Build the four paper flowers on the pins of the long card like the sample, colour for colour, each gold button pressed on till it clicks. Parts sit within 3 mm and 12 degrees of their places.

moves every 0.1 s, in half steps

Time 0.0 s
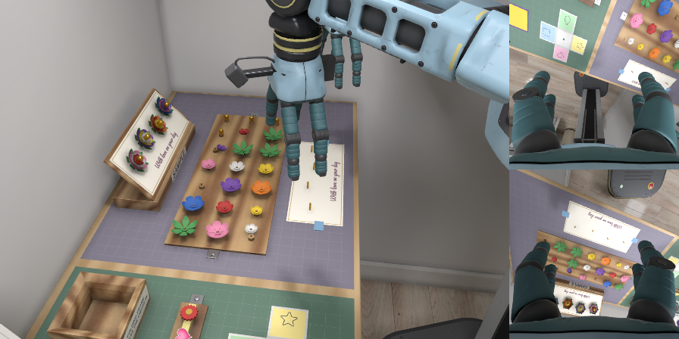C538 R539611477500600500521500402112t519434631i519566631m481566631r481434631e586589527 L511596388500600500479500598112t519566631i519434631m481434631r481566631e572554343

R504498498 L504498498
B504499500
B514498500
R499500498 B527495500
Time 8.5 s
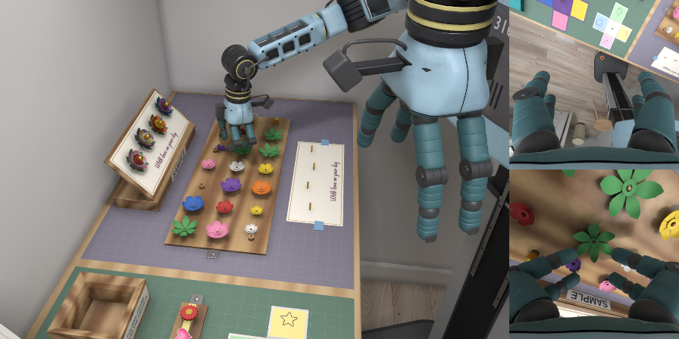C538 R483671491491600496537500407037t519473611i519526611m481526611r481474611e556596516 L534568335500600500479500598112t519566631i519434631m481434631r481566631e586534282

R499522498
R502524499
R504522500
R504516500
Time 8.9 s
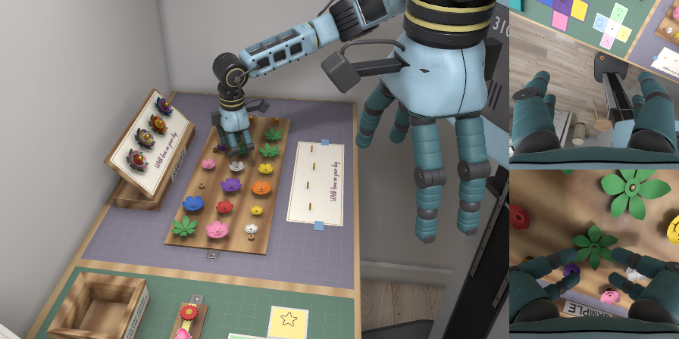C538 R482675491500600500536500407037t519473611i519526611m481526611r481474611e553599513 L534568335500600500479500598112t519566631i519434631m481434631r481566631e586534282

R502510499t500504498i500496498m500496498r500504498
R502508499t500510498i500490498m500490498r500510498
Ri500490498m500490498r500510498
R502504499i500494499m500494499r500506499
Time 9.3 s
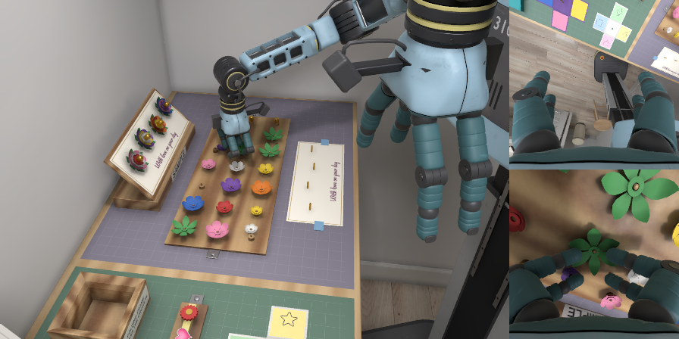C538 R482677491500600500536500407024t519480610i519521610m481519609r481480609e553600512 L534568335500600500479500598112t519566631i519434631m481434631r481566631e586534282

R502500499t500505499i500494499m500496500r500504500
R502496499t500503498i500496498m500498499r500502499
R502488499t500504497i500493496m500496498r500504498
R503476501t500505497
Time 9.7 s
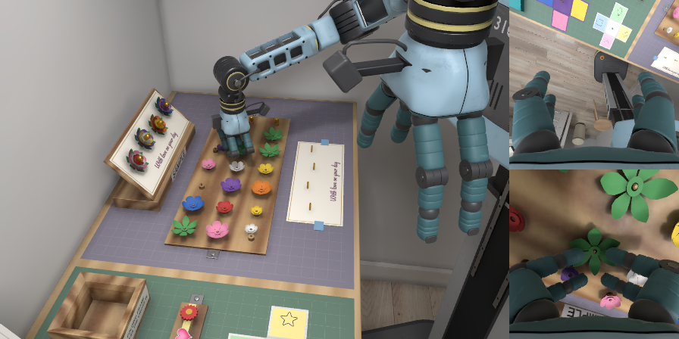C538 R483677491500600500536501407023t519481610i519521610m481516609r481484609e553600512 L534568335500600500479500598112t519566631i519434631m481434631r481566631e586534282

R504466500
R518466501
R536474502
R564482503
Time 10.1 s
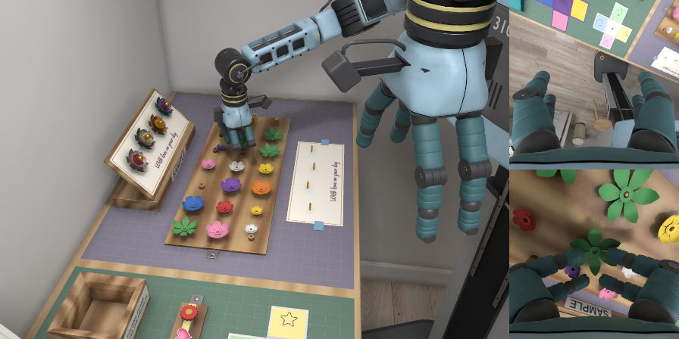C538 R484672491499600501536501407023t519482609i519521610m481513607r481486607e555597516 L534568335500600500479500598112t519566631i519434631m481434631r481566631e586534282

R587488506
R604492506e552420550
R611496505e547410545
R614500502e549424534
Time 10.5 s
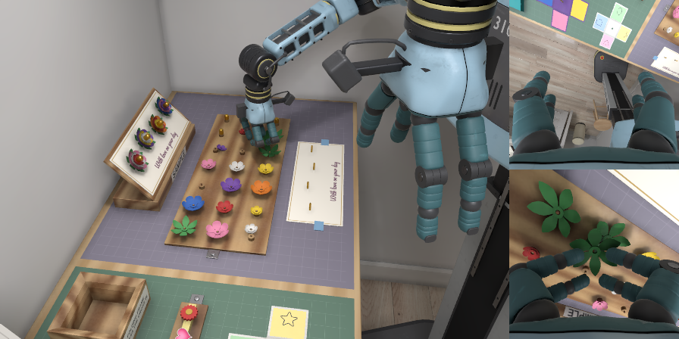C538 R499671492499600501536501407023t519482609i519521610m481513607r481487607e563585523 L534568335500600500479500598112t519566631i519434631m481434631r481566631e586534282

R608506500e563456521
R593510500e577496507
R573512504e576520496
R545508505e554520494
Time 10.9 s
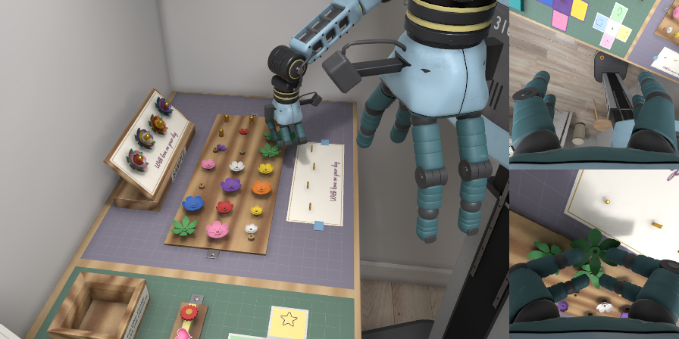C538 R515672492499600500536500407023t519482609i519521610m481513607r481487607e574581526 L534568335500600500479500598112t519566631i519434631m481434631r481566631e586534282

R523504503
hold
hold
hold
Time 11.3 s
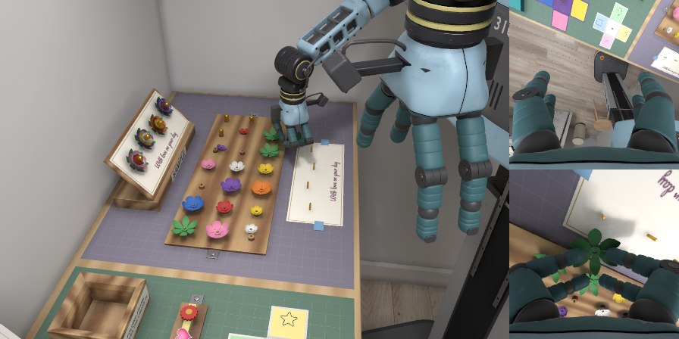C538 R517673492500600500536500407023t519482609i519521610m481513607r481487607e577582525 L534568335500600500479500598112t519566631i519434631m481434631r481566631e585534283

hold
hold
hold
R504500498
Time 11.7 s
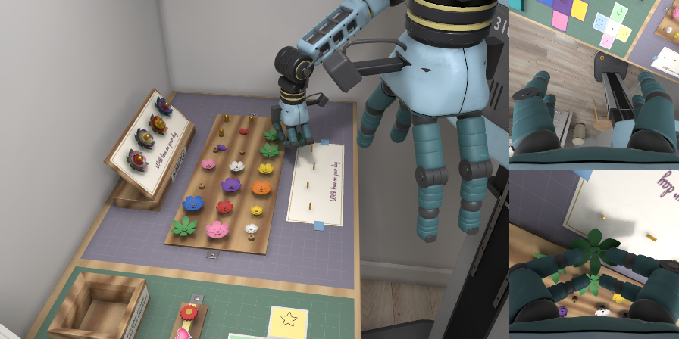C538 R518673492500600500536500407023t519482609i519521610m481513607r481487607e577582525 L534568335500600500479500598112t519566631i519434631m481434631r481566631e586534283

hold
hold
hold
R520500500e527512493
R536502502e555520487
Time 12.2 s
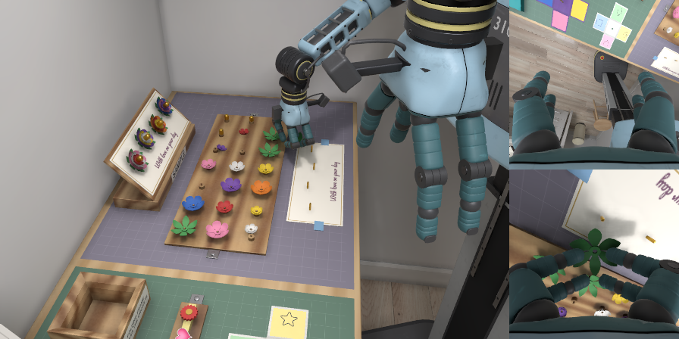C538 R519673492500600500536500407023t519482609i519521610m481513607r481487607e578583525 L534568335500600500479500598112t519566631i519434631m481434631r481566631e586534283

R552504504e574526480
R554504503e576528474
R540506503e557526476
R522508501e537524480
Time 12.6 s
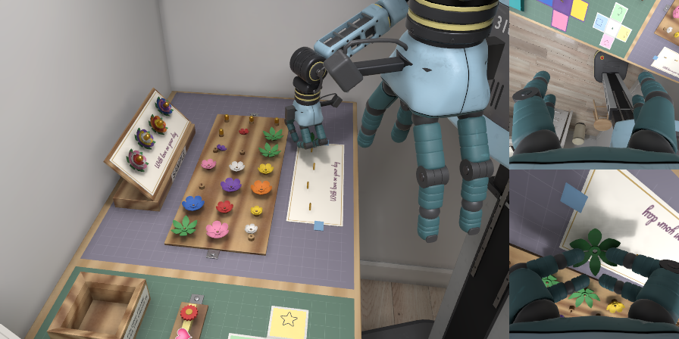C538 R526673493499600500536500407023t519482609i519521610m481513607r481487607e590587521 L534568335500600500479500598112t519566631i519434631m481434631r481566631e586534283

R509510501e519524483
R503510501e512522486
R500510500e507516491
R502512499
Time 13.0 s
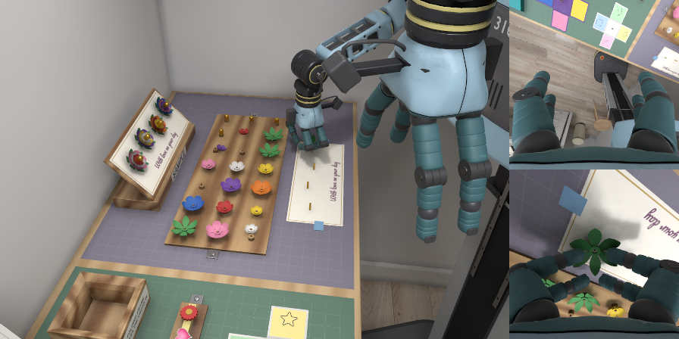C538 R527675493500600500536500407023t519482609i519521610m481513607r481487607e593591519 L534568335500600500479500598112t519566631i519434631m481434631r481566631e585534283

R502516499
R502518499
R502520499
R502518499t500504498
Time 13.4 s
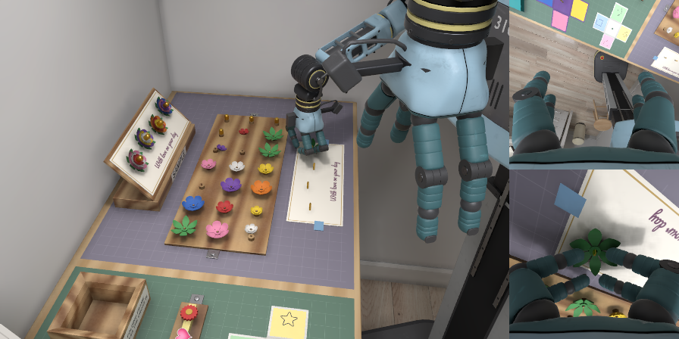C538 R527679493500600500536500407023t519482609i519521610m481513607r481487607e592592518 L534568335500600500479500598112t519566631i519434631m481434631r481566631e586534283

R502512499t500501500i500496498m500503502r500497502
R502504499498500501500t500494503i500503502m500510505r500490505
R502498499t500490504i500508503m500515506r500485506
R502494499t500490503i500509503
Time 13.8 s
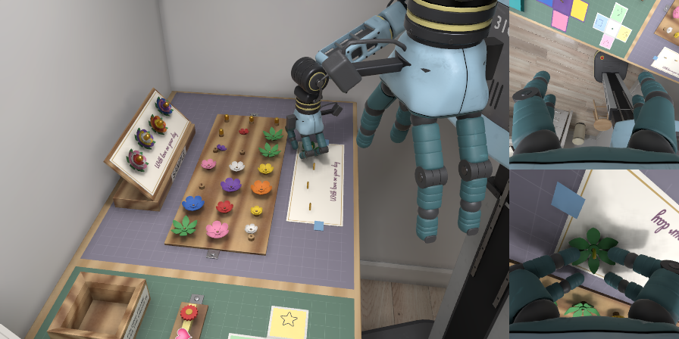C538 R527680493500600500536500407034t519475613i519525612m481523612r481477612e592593518 L534568335500600500479500598112t519566631i519434631m481434631r481566631e586534283

R502490499m500508502r500492502
R502486499i500503501m500504501r500496501
R501470502
R499456498t500501499e513494499
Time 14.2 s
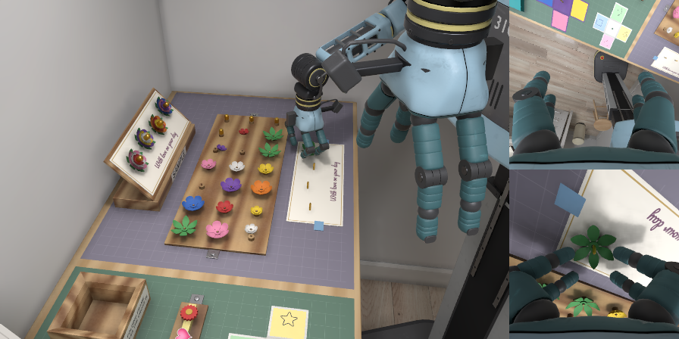C538 R527677493499600500536500407043t519470614i519529614m481529613r481471613e592592518 L534568335500600500479500598112t519566631i519434631m481434631r481566631e586534283

R487454486t500503499i500496499m500497499r500503499e499504498
R472464469500498500500t500502498i500497498m500498498r500502498
R445478443500496500500t500502500i500497499m500497499r500503499
R423486422t500501499i500500499m500500499r500500499
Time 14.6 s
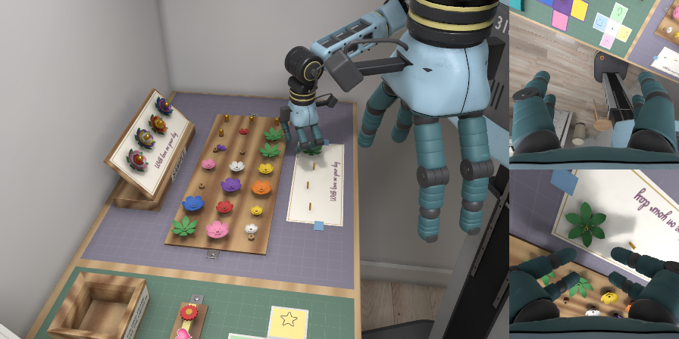C538 R521671487500600500537500407037t519473612i519527612m481526612r481473612e590593518 L534568335500600500479500598112t519566631i519434631m481434631r481566631e585534283

R409492408500494500500t500502499i500498499m500498499r500502499
R403494404500494500500t500499500i500501500m500501500r500499500
R402496402500494500500t500501500i500498499m500497499r500503499
R401496401498494501500t500499500i500501500m500501500r500499500
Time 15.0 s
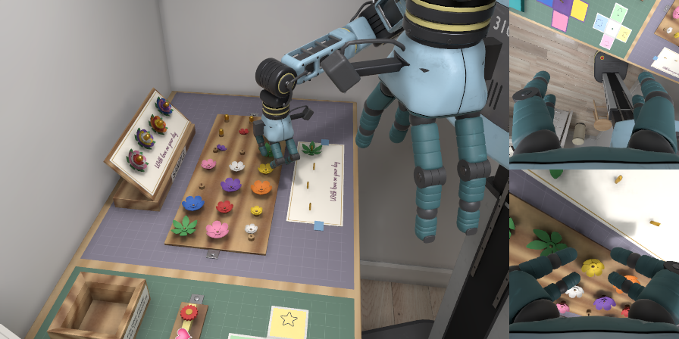C538 R505671472500600500540500408036t519474612i519526612m481526611r481474611e571602515 L533568335500600500479500598112t519566631i519434631m481434631r481566631e585534283

R401496399498494501500i500501499
R401496399498494501500
R400496397499494503500m500501500r500499500
R400498397499494503500
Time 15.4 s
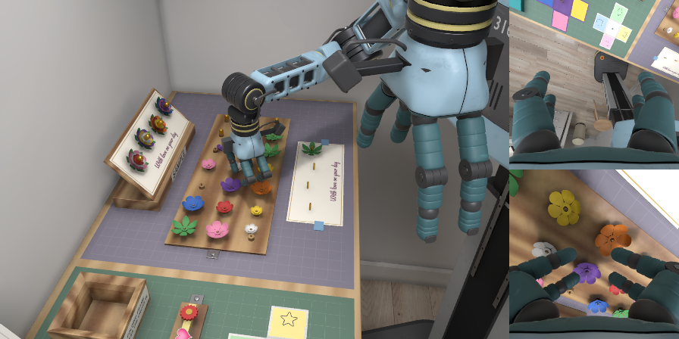C538 R489670456501600500543500410037t519473612i519527611m481527611r481473611e554613501 L534568335500600500479500598112t519566631i519434631m481434631r481566631e586534283

R402498398499494503500
R402498398499492503500
R402498398e402488398
R402498398499494503500
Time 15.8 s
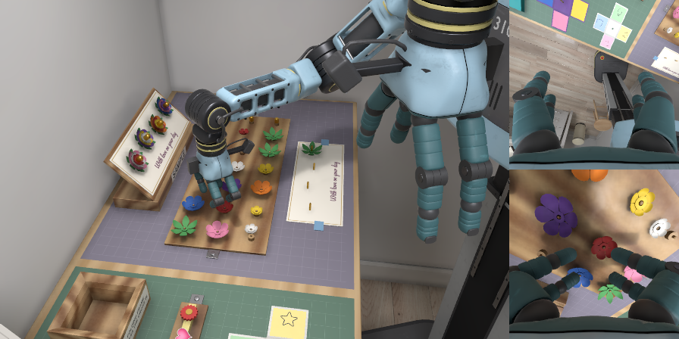C538 R473670439501600500546500411037t519473612i519527611m481527611r481473611e538615484 L534568335500600500479500598112t519566631i519434631m481434631r481566631e586534283

R401500401501494502500
R405502403501494502500
R419506417499494503500
R440510436e446450414
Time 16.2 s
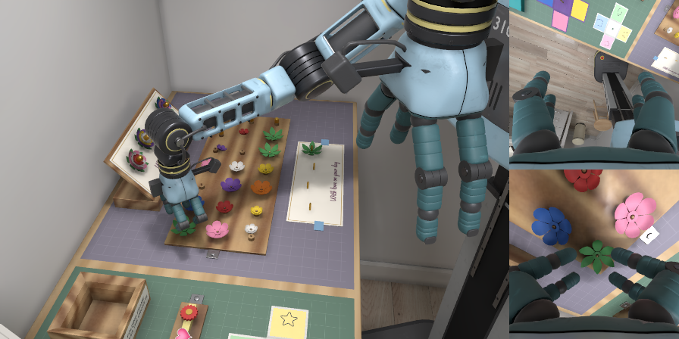C538 R457671424501600500549500413037t519473612i519527611m481527611r481473611e524608465 L534568334500600500479500598112t519566631i519434631m481434631r481566631e586534282

R467510464
R485506485
hold
hold
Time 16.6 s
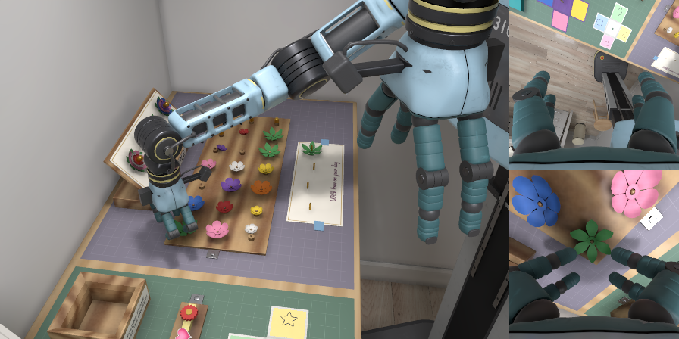C538 R454672421500600500549500413037t519473612i519527611m481527611r481473611e520604459 L534568334500600500479500598112t519566631i519434631m481434631r481566631e586534282

hold
R503500501500500500500
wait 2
R505500507
R507502510
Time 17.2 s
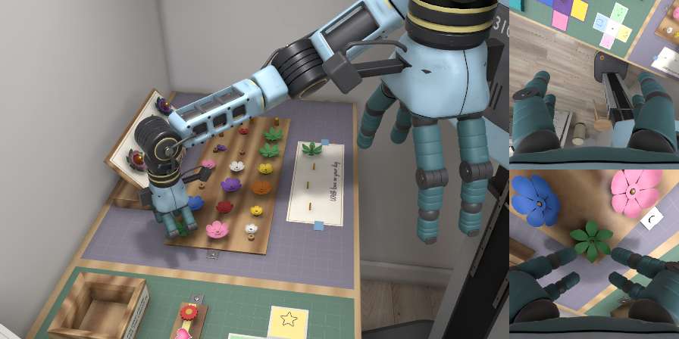C538 R454672420500600500549500413037t519473612i519527611m481527611r481473611e520604459 L534568334500600500479500598112t519566631i519434631m481434631r481566631e586534282

R507508510
R505516507
R504522505
R503522501
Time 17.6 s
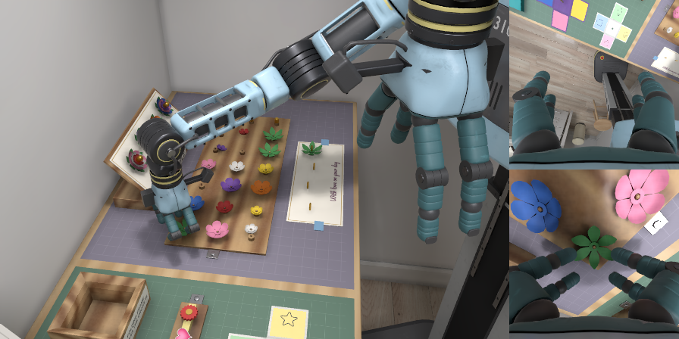C538 R455674422500600500549500413037t519473612i519527611m481527611r481473611e520604459 L534568335500600500479500598112t519566631i519434631m481434631r481566631e586534282

R501518502
Rt500503497i500496498m500497497r500503497
R501506502t500509497i500490498m500491497r500509497
R503504501t500510498i500490498m500490498r500510498
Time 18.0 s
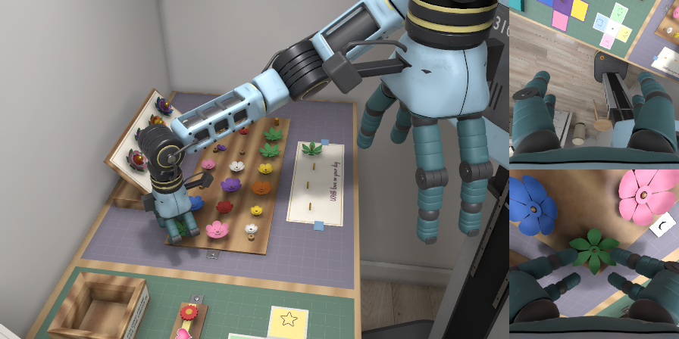C538 R455677422500600500549500413031t519476610i519523610m481524610r481476610e520604458 L534568334500600500479500598112t519566631i519434631m481434631r481566631e586534282

Rt500502499i500499499m500498499r500502499
Rt500503498i500496497m500496498r500504498
R503496503t500504498i500494497m500496498r500504498
R503488501
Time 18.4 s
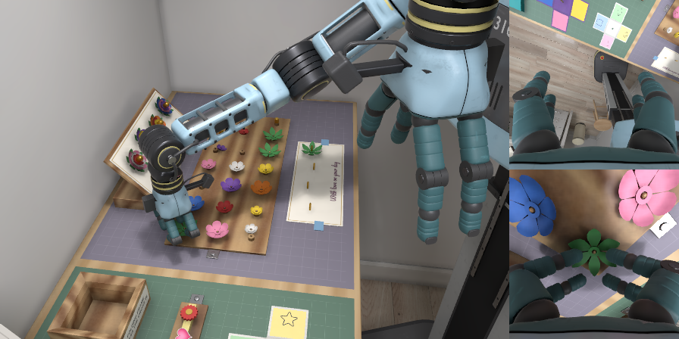C538 R455677422500600500549500413024t519480609i519521609m481517608r481483608e520604458 L534568334500600500479500598112t519566631i519434631m481434631r481566631e586534282

R501474502
R503464503
R519466514500502500500
R538472527
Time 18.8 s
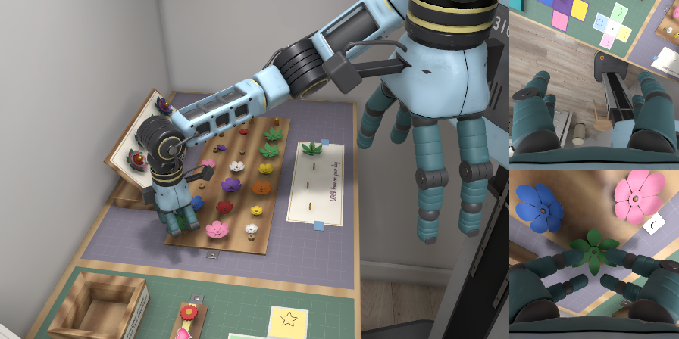C538 R456672423500600500549500413023t519481609i519520609m481515607r481485607e520605461 L534568334500600500479500598112t519566631i519434631m481434631r481566631e586534282

R569482549500504500500
R592488569500506500500
R610494581499506498500
R617496587499508498500
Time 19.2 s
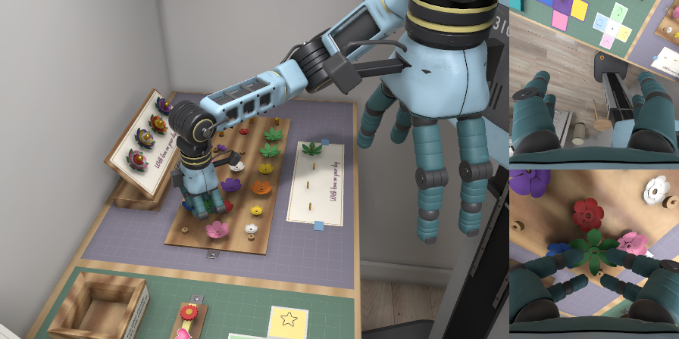C538 R468671431499600500547500412023t519481609i519520609m481515607r481485607e529611477 L534568334500600500479500598112t519566631i519434631m481434631r481566631e586534282

R619498586
R619500586501506497500
R619500586501506497500e590486605
R619500586501508497500
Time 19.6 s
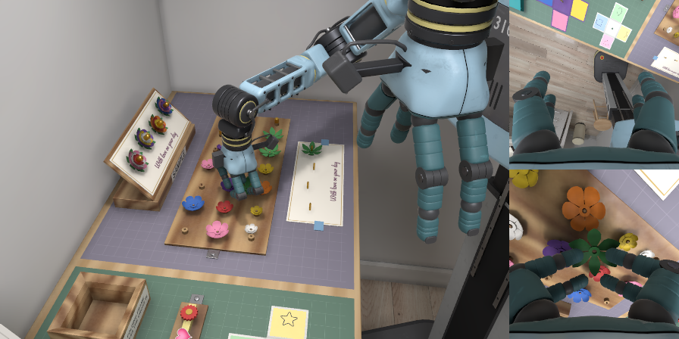C538 R489670447499600500543500410023t519481609i519520609m481515607r481485607e544611497 L534568335500600500479500598112t519566631i519434631m481434631r481566631e586534282

R619500586501508497500
R619500586501508497500
R619502586501508497500
R616506583499506498500
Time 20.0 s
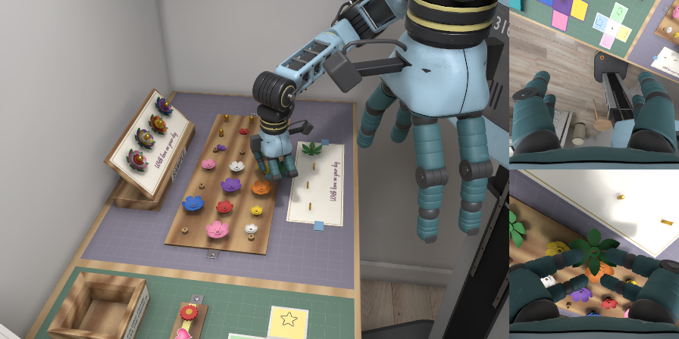C538 R506671459499600500539501408023t519481609i519520609m481515607r481485607e558602513 L534568335500600500479500598112t519566631i519434631m481434631r481566631e586534282

R597510570499504498500
R576512552499504498500
R546510531
hold
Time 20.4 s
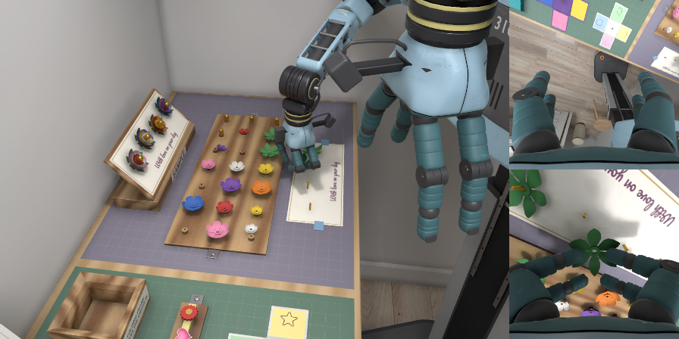C538 R520673469500600500536500407023t519481609i519520609m481515607r481485607e564586523 L534568335500600500479500598112t519566631i519434631m481434631r481566631e586534282

hold
hold
hold
R515500511
R528502521
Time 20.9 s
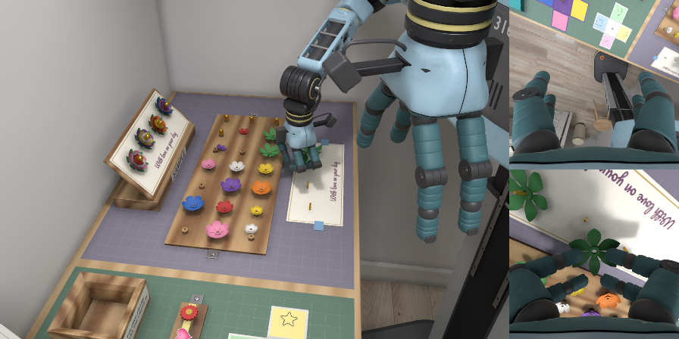C538 R520673470500600500536500407023t519481609i519520609m481515607r481485607e564585524 L534568335500600500479500598112t519566631i519434631m481434631r481566631e586534282

R538504529
R541504530
R531506522
R517508510
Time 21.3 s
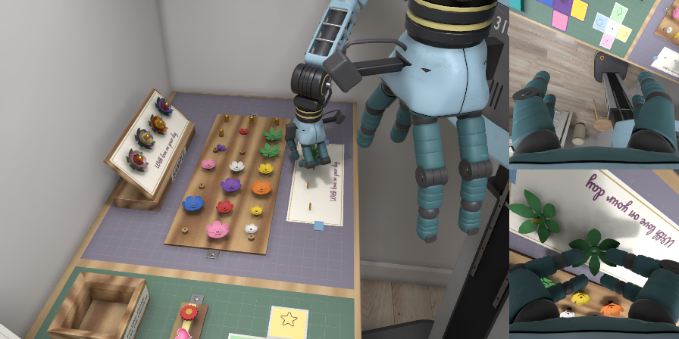C538 R526674475500600500536500407023t519481609i519520609m481515607r481485607e561574526 L534568335500600500479500598112t519566631i519434631m481434631r481566631e586534282

R508510503
R503510501
R503510501
R502512499
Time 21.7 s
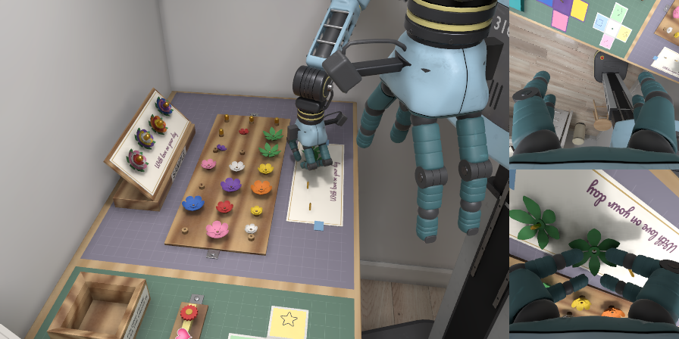C538 R527675475500600500536500407023t519481609i519520609m481515607r481485607e562575526 L534568335500600500479500598112t519566631i519434631m481434631r481566631e586534283

R502516499
R502518499
R502520499
R502518499
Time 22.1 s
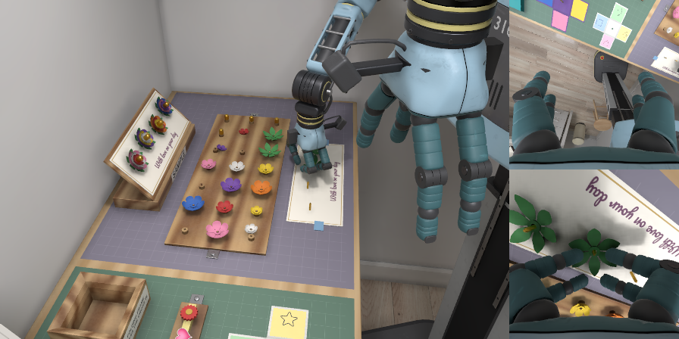C538 R527678475500600500536500407023t519481609i519520609m481515607r481485607e564580525 L534568335500600500479500598112t519566631i519434631m481434631r481566631e586534283

Rt500501500i500497499m500503502r500497502
R502504499t500495503i500504503m500509505r500491505
R503498501t500491504i500508504m500513506r500487506
R503494501t500491503i500509503m500511504r500489504
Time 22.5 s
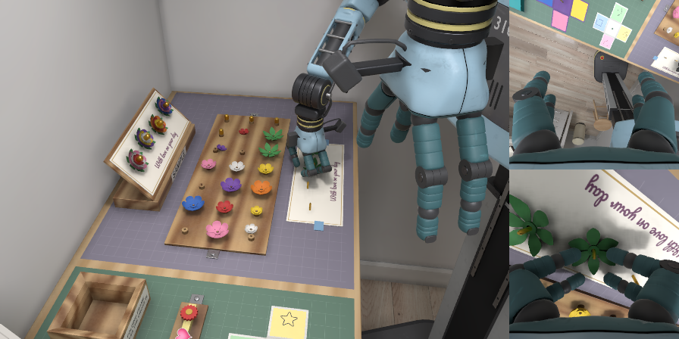C538 R527680475500600500536500407030t519476612i519523612m481522611r481478611e565582525 L534568335500600500479500598112t519566631i519434631m481434631r481566631e586534283

R502490499m500507502r500493502
R502484499
R501470502i500501500
R499456503501498502500t500501500
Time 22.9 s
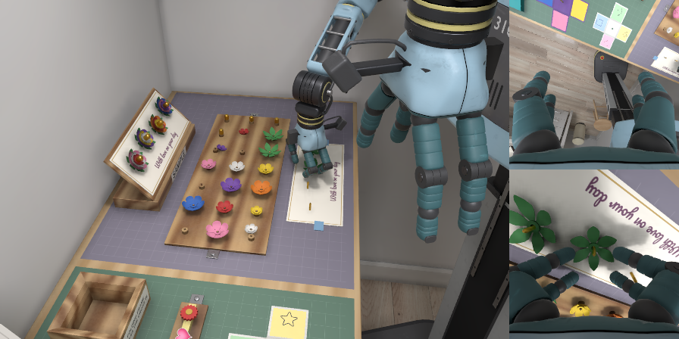C538 R527678475500600500536500407042t519471613i519529613m481528613r481472613e564579526 L534568335500600500479500598112t519566631i519434631m481434631r481566631e586534283

R488450507498490505500t500503499i500496499m500497499r500503499e410382497
R473454514496480510500t500502498i500498498m500498498r500502498
R445462530491470515500t500501499i500497499m500497499r500503499
R425470543488464518500t500499500i500501500m500501500r500499500
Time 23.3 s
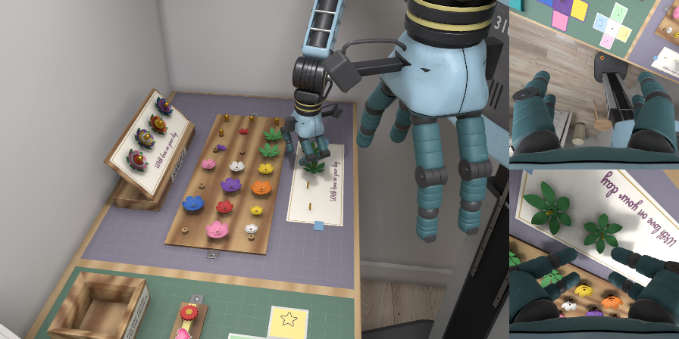C538 R522670477495600498545500410037t519473612i519527612m481527612r481473612e549559524 L534568335500600500479500598112t519566631i519434631m481434631r481566631e585534283

R407484552487460521500t500502499i500497499m500497499r500503499e444418465
R404500556486458523500t500500499i500500499m500501499r500499499e454450469
R418512548485462521500
R437518535486466519500t500499500m500501500r500499500
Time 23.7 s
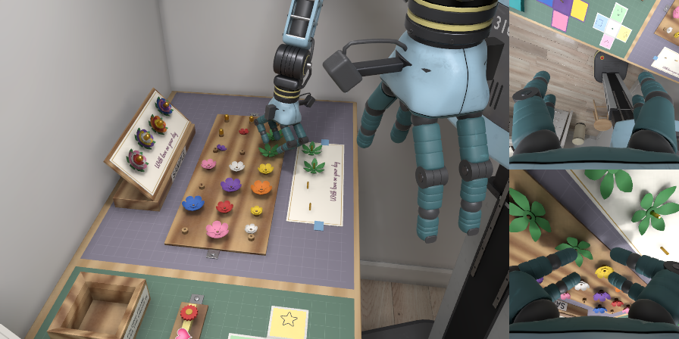C538 R507669485486598488564500423036t519473611i519526611m481526611r481474611e540548518 L534568335500600500479500598112t519566631i519434631m481434631r481566631e586534282

R461514521490478513500i500501500
hold
hold
R500498500
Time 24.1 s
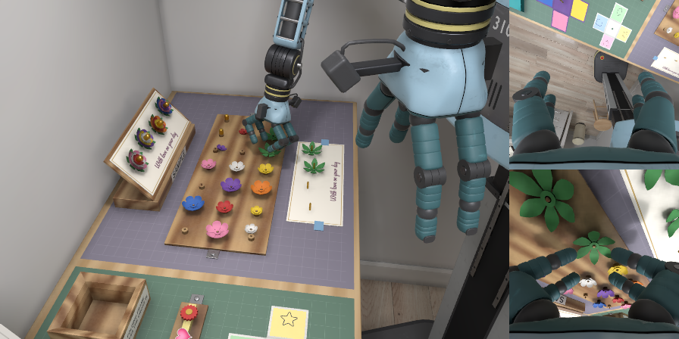C538 R502671488482597482571500429037t519473611i519527611m481527611r481473611e536547515 L533568335500600500479500598112t519566631i519434631m481434631r481566631e586534282

hold
hold
R497502497511500491500
R492506492519500483500e436488447
